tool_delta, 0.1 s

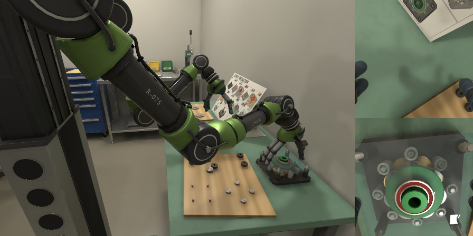R 402 454 603, 1 100 1, -99 1 -11, 126, tips 0 -75 146, 12 75 146, -12 75 146. L 193 344 862, 17 98 5, 76 -10 -64, 111, tips 0 65 146, 12 -64 147, -12 -64 147. Base. Camera 515, -1 41 91, 100 3 0

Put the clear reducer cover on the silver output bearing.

R500500501500500500500t500498499i500502499m500502499 L500500500500500500501t500501500i500499500m500500500
